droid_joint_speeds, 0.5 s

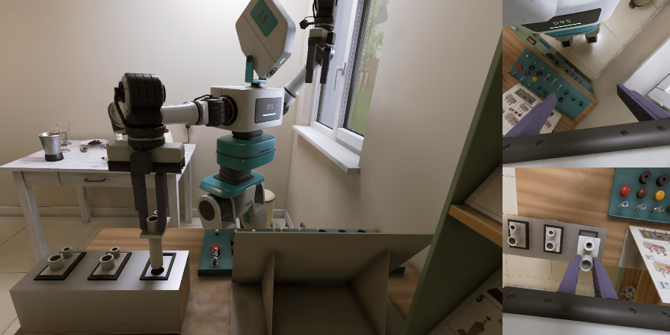R joints 94 97 -76 78 86 -107 31, 296 -666 248, 0 0 -100, 78 63 0, 25. L joints 144 13 -88 73 -40 115 -107, 320 40 546, 0 0 -100, 0 100 0, 128. Torso joints 392. Base. Camera 720 -933 539, -54 78 -33, 81 59 5

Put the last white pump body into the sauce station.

[0.04, 0.07, -0.38, 0.07, 0.08, 0.34, 0.02, 1.00, 0.00, 0.00, 0.00, 0.01, 0.00, -0.01, 0.00, 0.00, 0.002, 0.000, 0.000, 0.000]
